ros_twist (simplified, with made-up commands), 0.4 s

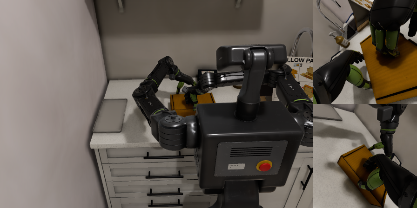R 474 105 992, 4 1 -100, 93 37 4, 49, tips 15 15 124, 21 79 125, 4 79 125, -13 80 122, -27 82 109. L 610 113 972, 2 -4 -100, -8 100 -4, 84, tips 14 2 124, 21 -97 125, 4 -97 125, -12 -97 122, -28 -98 106. Base. Camera -603 257 1744, 82 2 -56, 0 -100 -4

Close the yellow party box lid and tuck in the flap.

right_twist: {linear: {x: -0.008, y: 0.006, z: -0.004}, angular: {x: 0.13, y: -0.36, z: -0.02}}
right_gripper: {position: 0.049}
right_thumb: {thumb_x: 0.000, thumb_y: 0.000, thumb_z: 0.000}
right_index: {index_x: 0.000, index_y: 0.000, index_z: 0.000}
right_middle: {middle_x: 0.000, middle_y: 0.000, middle_z: 0.000}
right_ring: {ring_x: 0.000, ring_y: 0.000, ring_z: 0.000}
right_little: {little_x: 0.000, little_y: 0.000, little_z: 0.000}
left_twist: {linear: {x: 0.002, y: 0.000, z: 0.000}, angular: {x: 0.00, y: 0.00, z: 0.00}}
left_gripper: {position: 0.083}
left_thumb: {thumb_x: 0.000, thumb_y: 0.000, thumb_z: 0.000}
left_index: {index_x: 0.000, index_y: 0.000, index_z: 0.000}
left_middle: {middle_x: 0.000, middle_y: 0.000, middle_z: 0.000}
left_ring: {ring_x: 0.000, ring_y: 0.000, ring_z: 0.000}
left_little: {little_x: 0.000, little_y: 0.000, little_z: 0.000}
cmd_vel: {linear: {x: 0.000, y: 0.000}, angular: {z: 0.000}}
